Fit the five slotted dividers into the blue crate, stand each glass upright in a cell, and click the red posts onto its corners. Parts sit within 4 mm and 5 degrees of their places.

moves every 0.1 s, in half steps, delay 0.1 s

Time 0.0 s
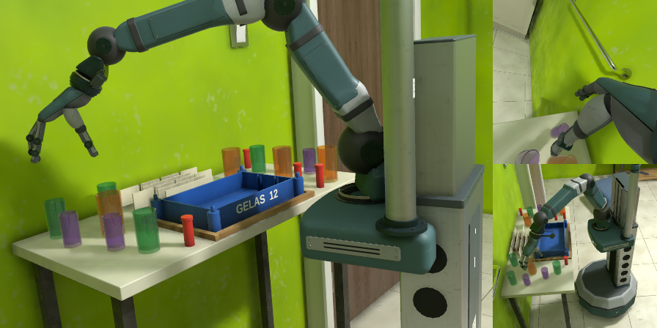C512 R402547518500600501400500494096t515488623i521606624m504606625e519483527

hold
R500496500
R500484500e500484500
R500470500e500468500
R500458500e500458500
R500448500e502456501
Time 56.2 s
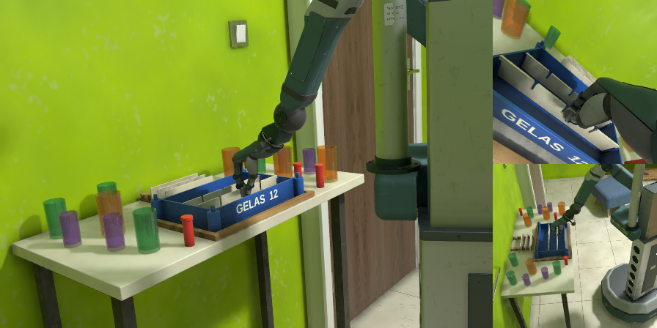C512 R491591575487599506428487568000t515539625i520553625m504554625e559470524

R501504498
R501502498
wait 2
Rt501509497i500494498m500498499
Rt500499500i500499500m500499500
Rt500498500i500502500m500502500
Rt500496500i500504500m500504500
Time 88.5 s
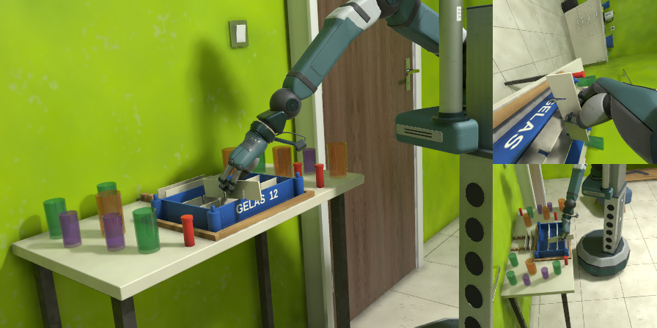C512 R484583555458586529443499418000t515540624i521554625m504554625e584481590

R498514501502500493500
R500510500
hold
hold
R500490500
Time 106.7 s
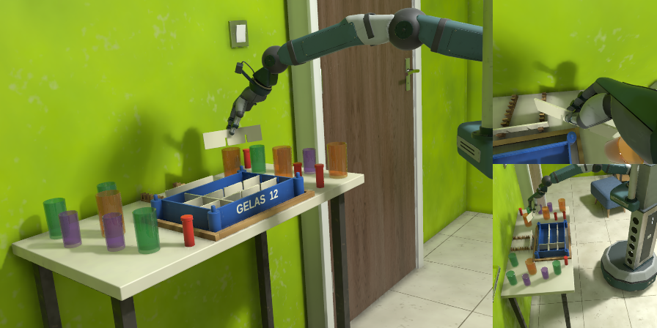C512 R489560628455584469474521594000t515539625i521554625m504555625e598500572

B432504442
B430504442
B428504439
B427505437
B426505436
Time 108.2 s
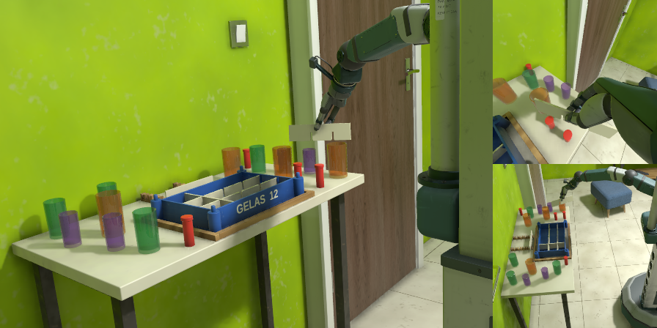C512 R549560614446584507544521588000t515539625i521554625m504555625e592500499

B425505436
B426505437
B427505439
B428505441
R500500500 B429505443
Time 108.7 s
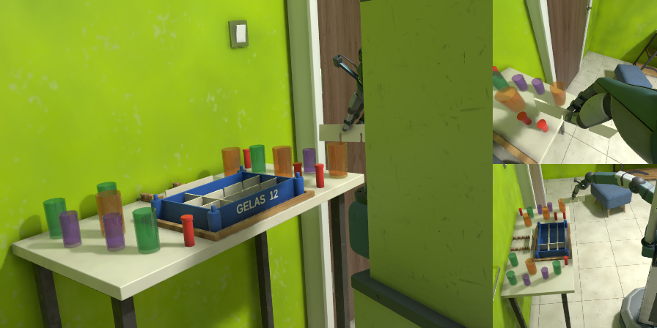C512 R566560601449584520564521574000t515539625i521554625m504555625e580500479

B431504444
B433504446
B435504447
B437504449
B439503452
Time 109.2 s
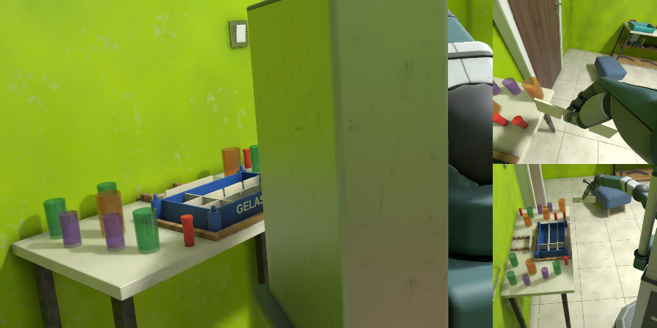C512 R577560585455584531579521558000t515539625i521554625m504555625e564500463

R500500500 B441503454
B443503455
B445502457
R500500500 B448502460
B451502461
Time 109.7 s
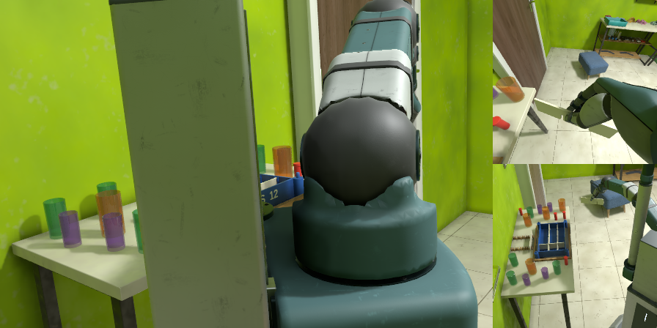C512 R583560571461584539588521543000t515539625i521554625m504555625e548500453

B454501463
B457501467
B459501468
B462501470
B466500473
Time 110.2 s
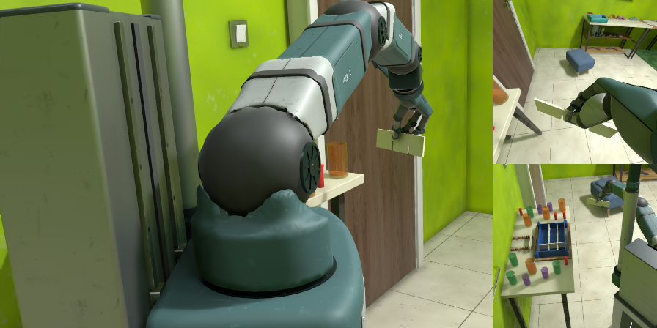C512 R586560559467584544593521530000t515539625i521554625m504555625e534500448

R500500500 B469500475
B472500477
B476500479
B479500483
R499500502 B482500484
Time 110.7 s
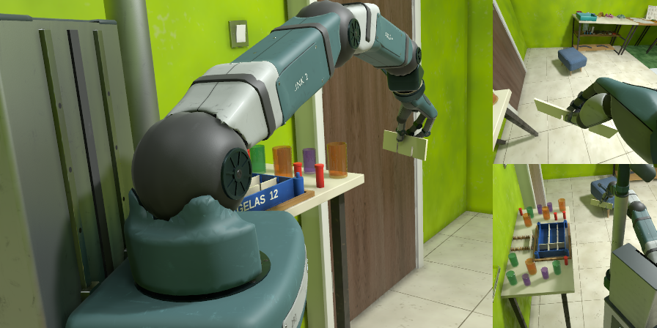C512 R586560552471584546595521523000t515539625i521554625m504555625e525500445

B486500487
B490500490
B493500492
hold
Rt500510497 B499500502
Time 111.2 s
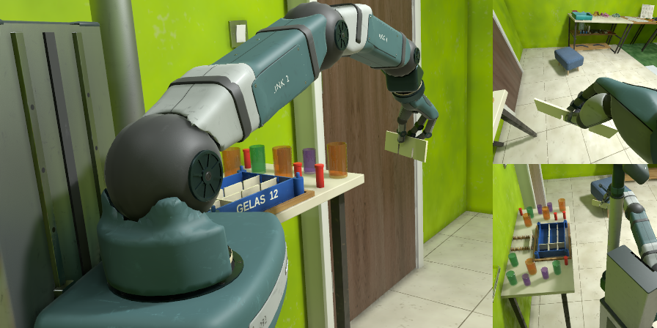C512 R586560550472584547596521520000t515539625i521554625m504555625e522500445

B500500515
B500500533
R496498502 B500500549
B500500560
R497500500 B500500567
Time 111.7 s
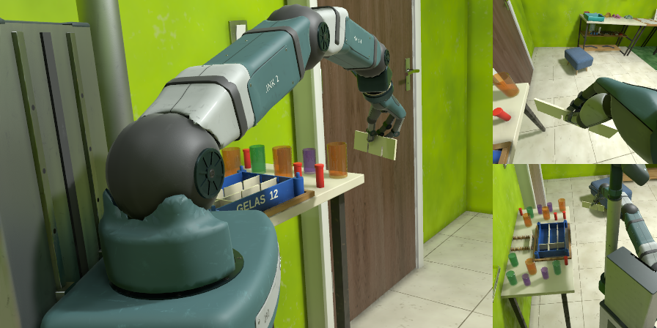C512 R562560565466584543592521533000t515540625i521554625m504555625e513500453

B500500569
B500500567
B499500560
B499500549
R502498499 B500500535
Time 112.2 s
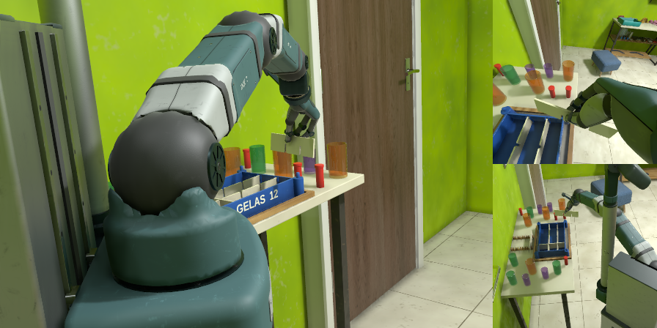C512 R516560584457584534582521553000t515540625i521554625m504555625e495500463

B500500518
R504500500
R503500498
hold
hold
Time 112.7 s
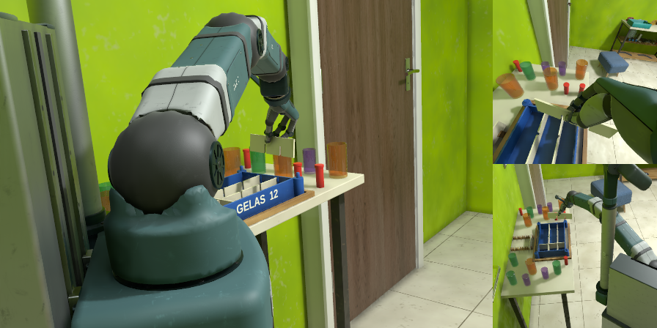C512 R511560585456584532580521556000t515540625i521554625m504555625e493500464

hold
hold
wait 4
R483484507501494497500
R463474516501486495500
R441486525503478489500
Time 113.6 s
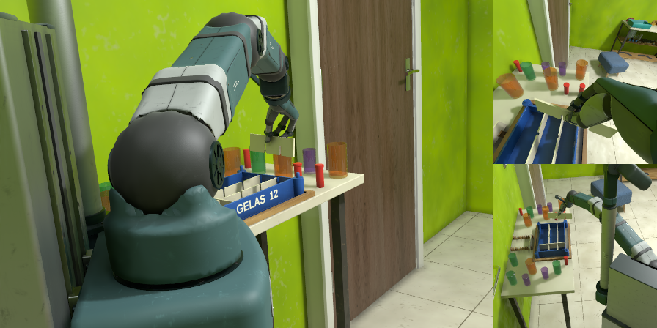C512 R508558586456584531579519558000t515540625i521554625m504555625e492501464

R429508529504474486500
R439542526503480489500
R457570518503488494500
R478574510
R490560503500498500500
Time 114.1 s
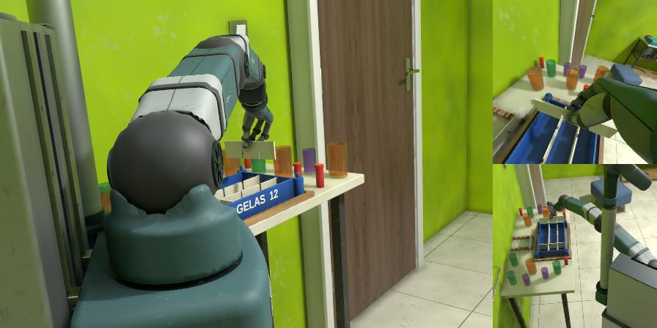C512 R494567592459587526569512571000t515540625i521554625m504555625e487511468

R497534499500500500500
R500512500
hold
hold
hold
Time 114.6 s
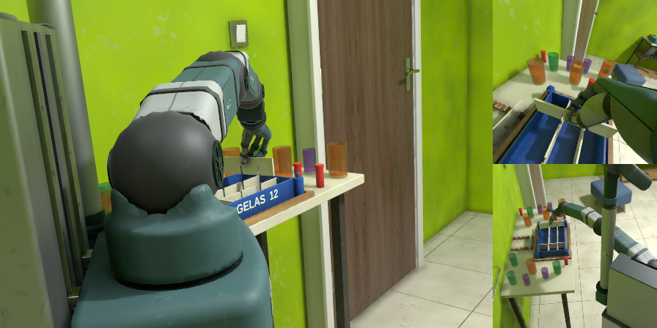C512 R494574592458587526569512571000t515540625i521554625m504555625e487514469

R500504500
R500510500
R500516500
R499516498
R499514498
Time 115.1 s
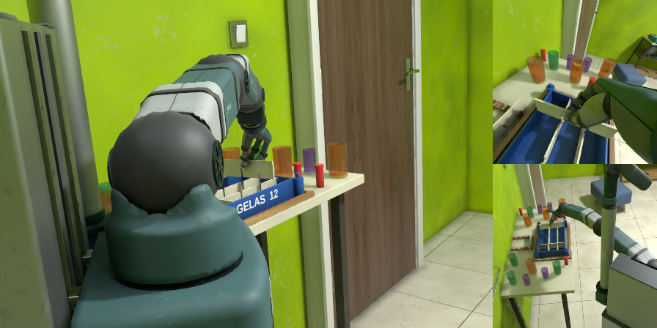C512 R494577592458587526569512571000t515540625i521554625m504555625e487515469

R500510500
R498508501
R497504502
R498504501
R500506500503500501500
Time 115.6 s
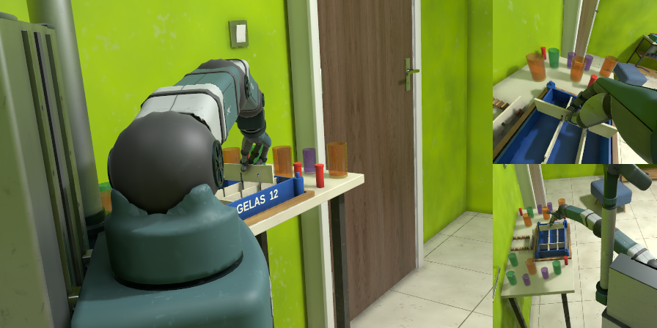C512 R493579593458587526569512571000t515540625i521554625m504555625e487517469

R499508498504500500500
R500508496506500499500
R500510496508500498500
R501512497506500499500
R501508497504500500500
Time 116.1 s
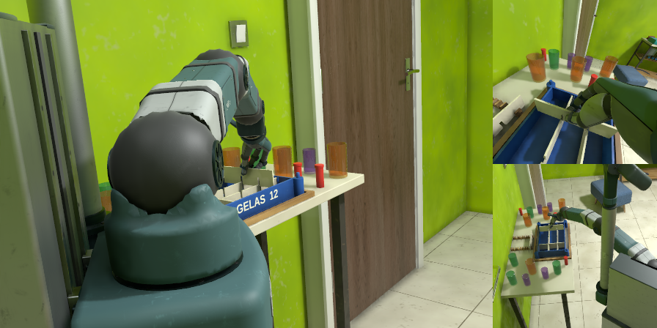C512 R493581592459586531569507572000t515540625i521554625m504555625e486513468

hold
hold
R500498500
R500500500
R499506498502500499500
R499512498504500500500
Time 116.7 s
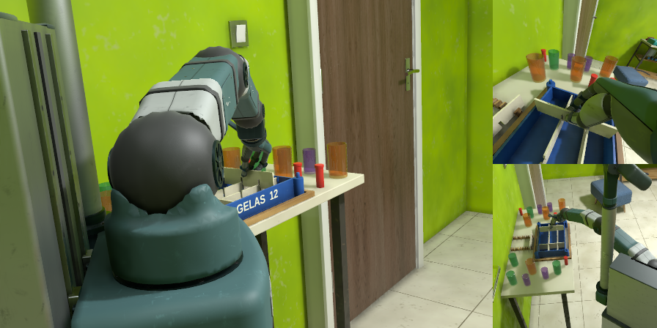C512 R493582592459586532569506572000t515540625i521554625m504555625e486512468

R499514498
R502514499
R501512502
R500512500497500499500
hold
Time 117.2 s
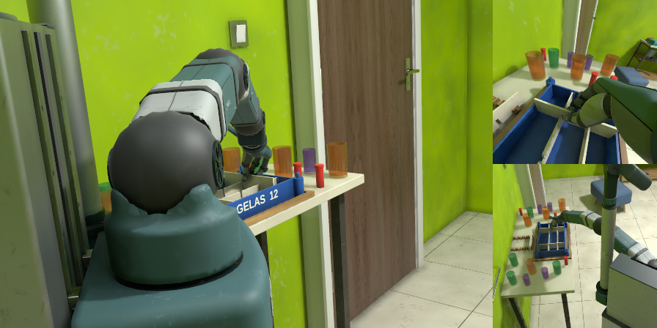C512 R493585592459585533569505572000t515540625i521554625m504555625e486513469

hold
R500498500500500500500
hold
hold
R500512500498500501500
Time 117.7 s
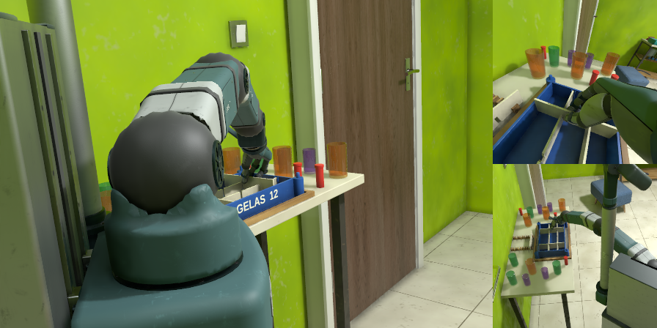C512 R493587592459585532569506572000t515540625i521554625m504555625e486515469

R500522500
R501522502498500501500
R501512502
hold
hold
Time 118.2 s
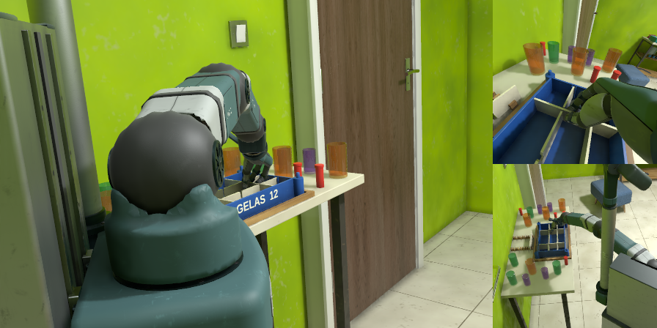C512 R493591592459586531569507572000t515540625i521554625m504555625e487519469

hold
Rt500505498i500497499m500498499
Rt499500500i500499500m500499500
Rt500498500i500502500m500502500
Rt500496500i500504500m500504500
Rt500493500i500507500m500507500
Ri500506500m500505500
Rt500497500m500502500
Ri500501500
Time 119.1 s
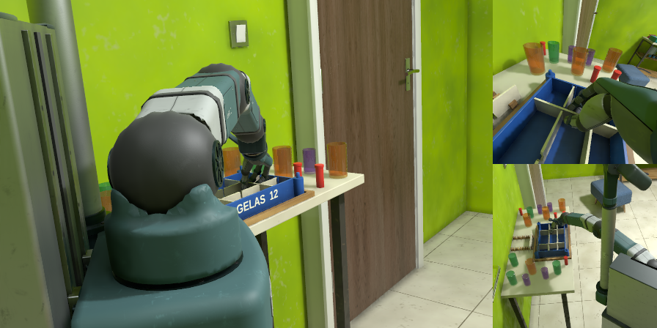C512 R493591592459586531569507572013t514533625i521560626m504562625e487519469

R499486498
R499464498
R500440500
R502422499
R502418499
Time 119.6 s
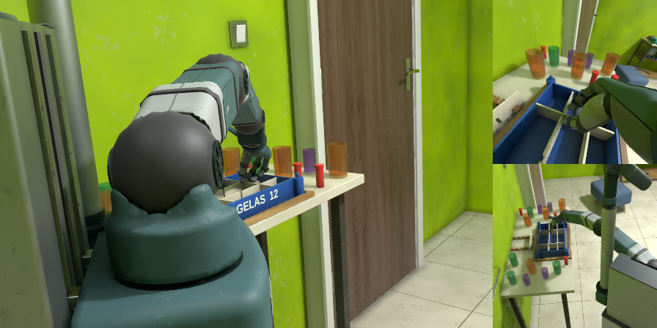C512 R493582592459586531569507572014t515533625i521561626m504561625e486511468

R499424498
R500446500
R500476500
hold
hold
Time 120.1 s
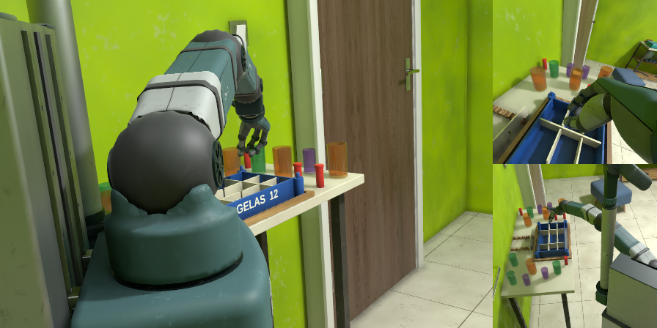C512 R493568592459586531569507572014t515533625i521561626m504561625e486506467

hold
hold
B503500504
B513500516
B527501532
R501500502 B540502547
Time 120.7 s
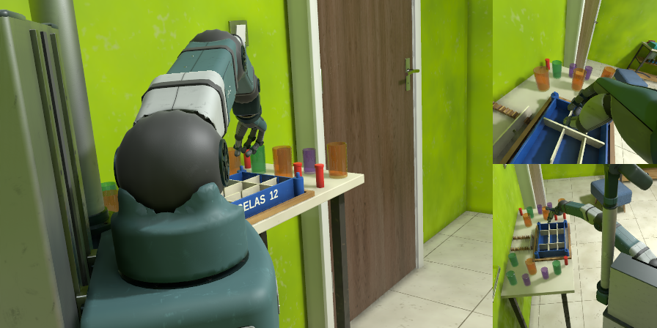C512 R488568594458586529566507575014t515533625i521561626m504561625e488506469

R498500501 B550502558
B556503565
R500500500 B558504569
B556504567
B550503559
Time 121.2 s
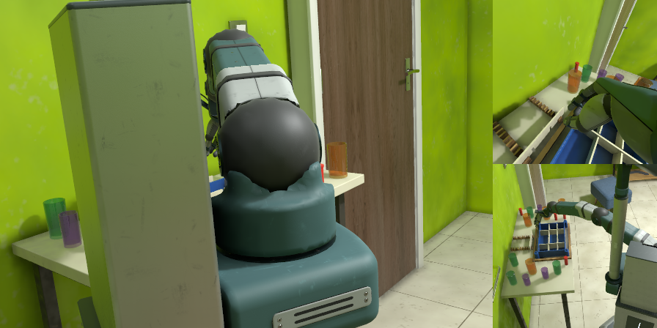C512 R465568603452586518546507589014t515533625i521561626m504561625e494506481

B542502548
B530501535
R500498500 B517501520
R500498498
R502498498
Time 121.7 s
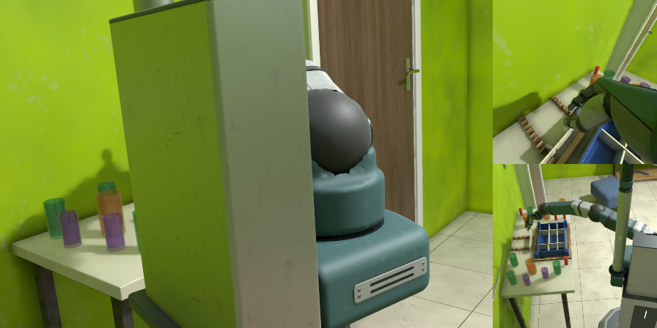C512 R454568605450586512535507593014t515533625i521561626m504561625e497506487

hold
hold
hold
B500500500
hold
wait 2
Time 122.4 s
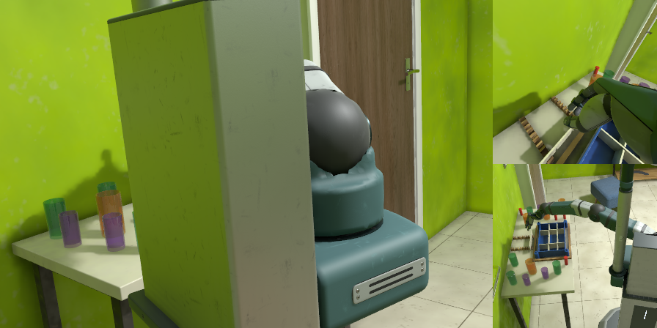C512 R454568605450586513536507593014t515533625i521561626m504561625e497506487

hold
R500486498502496496500i500499500m501499500
R498476496503490492500
R495480495506482483500
R496490497508474479500
R496496500509472477500
